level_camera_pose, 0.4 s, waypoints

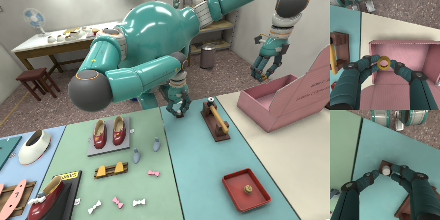R 14 474 486, -1 100 0, 84 1 54, 26, tips 0 -22 145, 12 21 147, -12 21 147. L 351 341 511, 1 100 0, 95 0 30, 19, tips 0 18 145, 12 -19 146, -12 -18 146. Base. Camera 507, -7 69 72, 99 10 0
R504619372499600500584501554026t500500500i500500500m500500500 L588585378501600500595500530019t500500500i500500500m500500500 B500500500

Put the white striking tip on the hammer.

R503620372499600500584501554026i500501500 L588585378501600500595500530004t500482493i500515495m500512496
